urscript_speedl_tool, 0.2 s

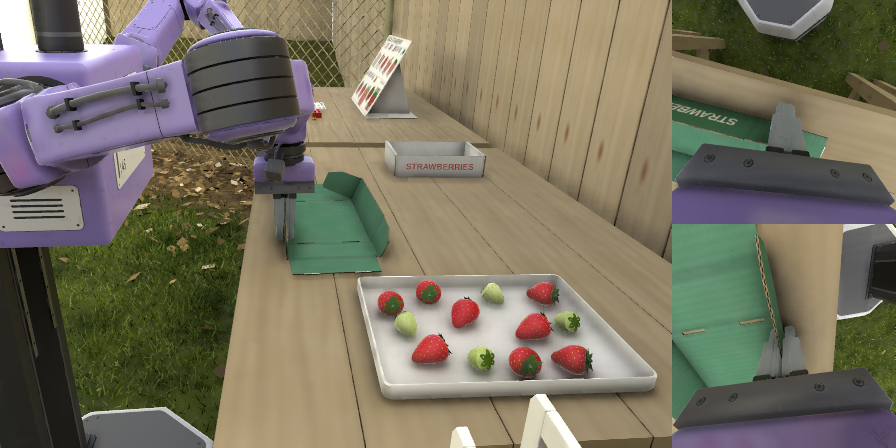R -76 350 822, 0 100 0, -99 0 -13, 5. L -135 331 1034, 3 98 -17, -12 18 98, 0. Camera 364, 1 38 93, 100 -3 0

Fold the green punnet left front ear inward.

speedl(in_tool([0.000, 0.000, 0.000, 0.00, 0.00, 0.00]), a=5) # right
rq_move(255) # right
speedl(in_tool([-0.125, 0.016, 0.001, 0.00, 0.00, 0.00]), a=5) # left
rq_move(255) # left
